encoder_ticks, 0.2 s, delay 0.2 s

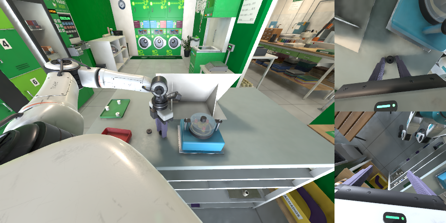R joints -27 125 50 99 -56 100 -145, 397 -333 1138, 0 0 -100, 0 100 0, 128. L joints 113 79 -122 120 -91 80 32, 363 368 878, 0 0 -100, -14 -99 0, 40. Torso joints 344. Base. Head 48 39. Camera 127 64 1324, 52 58 -63, 74 -67 0
1744,3469,2611,3177,1410,3190,397,128,3334,2949,665,3416,1013,2959,2408,40,344,0,0,2048,2593,2491

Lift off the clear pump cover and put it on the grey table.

1744,3469,2611,3176,1410,3190,396,128,3386,2934,732,3410,1085,3053,2415,37,344,0,0,2048,2593,2491
